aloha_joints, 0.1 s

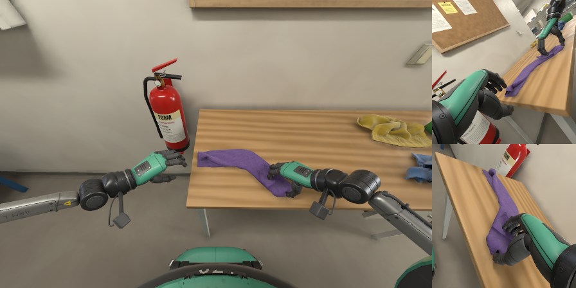R joints -28 54 9 136 53 -51 -7, 350 -226 838, 7 4 -100, 80 60 9, 65, tips 15 7 124, 21 87 125, 4 88 125, -13 85 122, -27 86 109. L joints 75 84 -112 130 -103 -15 162, 381 130 885, 38 -47 -79, -51 61 -61, 44, tips 15 -18 124, 21 -77 125, 4 -76 125, -12 -77 121, -27 -78 109. Torso joints 265. Base. Head 0 43. Camera 126 0 1316, 66 0 -75, 0 -100 0
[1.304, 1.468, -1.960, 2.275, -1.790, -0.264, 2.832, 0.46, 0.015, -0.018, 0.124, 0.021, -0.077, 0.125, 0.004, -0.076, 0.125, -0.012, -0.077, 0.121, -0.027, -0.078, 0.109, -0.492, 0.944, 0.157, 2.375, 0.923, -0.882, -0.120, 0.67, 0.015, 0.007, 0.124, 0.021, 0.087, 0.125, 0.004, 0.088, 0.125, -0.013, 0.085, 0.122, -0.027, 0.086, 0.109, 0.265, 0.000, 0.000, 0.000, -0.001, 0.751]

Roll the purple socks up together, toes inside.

[1.305, 1.468, -1.959, 2.275, -1.788, -0.264, 2.831, 0.46, 0.015, -0.017, 0.125, 0.021, -0.077, 0.125, 0.004, -0.076, 0.125, -0.012, -0.077, 0.121, -0.027, -0.078, 0.109, -0.485, 0.940, 0.144, 2.369, 0.911, -0.871, -0.123, 0.46, 0.016, 0.023, 0.123, 0.021, 0.080, 0.125, 0.004, 0.083, 0.125, -0.013, 0.081, 0.122, -0.028, 0.083, 0.109, 0.265, 0.000, 0.000, 0.000, -0.001, 0.751]
